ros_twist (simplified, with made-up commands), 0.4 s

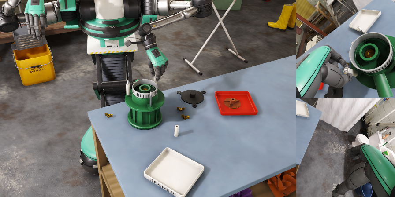R 362 -283 1241, 1 -1 -100, 100 0 1, 96, tips 15 -12 123, 21 106 124, 4 106 125, -13 107 122, -28 104 102. L 449 186 1019, -1 3 -100, -89 -45 0, 4, tips 15 -32 124, 16 -58 126, 7 -45 63, -10 -43 56, -22 -42 51. Base. Camera 1574 -8 1782, -78 11 -61, 13 99 1

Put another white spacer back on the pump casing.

right_twist: {linear: {x: 0.000, y: 0.000, z: 0.000}, angular: {x: 0.00, y: 0.00, z: 0.00}}
right_gripper: {position: 0.096}
right_thumb: {thumb_x: 0.000, thumb_y: 0.000, thumb_z: 0.000}
right_index: {index_x: 0.000, index_y: 0.000, index_z: 0.000}
right_middle: {middle_x: 0.000, middle_y: 0.000, middle_z: 0.000}
right_ring: {ring_x: 0.000, ring_y: 0.000, ring_z: 0.000}
right_little: {little_x: 0.000, little_y: 0.000, little_z: 0.000}
left_twist: {linear: {x: 0.000, y: 0.000, z: -0.017}, angular: {x: 0.00, y: 0.00, z: 0.00}}
left_gripper: {position: 0.000}
left_thumb: {thumb_x: -0.002, thumb_y: 0.027, thumb_z: 0.009}
left_index: {index_x: -0.005, index_y: -0.026, index_z: 0.011}
left_middle: {middle_x: 0.000, middle_y: 0.000, middle_z: 0.000}
left_ring: {ring_x: 0.000, ring_y: 0.000, ring_z: 0.000}
left_little: {little_x: 0.000, little_y: 0.000, little_z: 0.000}
cmd_vel: {linear: {x: 0.000, y: 0.000}, angular: {z: 0.000}}
